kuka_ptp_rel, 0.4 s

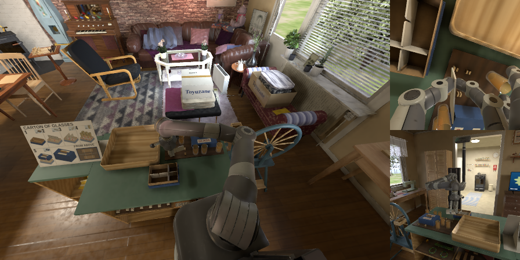R joints 43 102 94 119 111 -118 -73, 563 138 135, 17 1 -98, 98 10 18, 0, tips 0 -12 175, 30 100 174, 0 8 177, -30 100 174. Torso joints 866. Base. Camera 32 133 915, 63 -20 -75, -29 -96 0

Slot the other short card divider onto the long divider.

PTP_REL {A1 -0.49, A2 0.89, A3 1.98, A4 2.93, A5 3.16, A6 -1.38, A7 -12.20}
SET_ring({ring_x 0.0, ring_y -4.4, ring_z 1.9})
SET_torso({t1 -1.5})
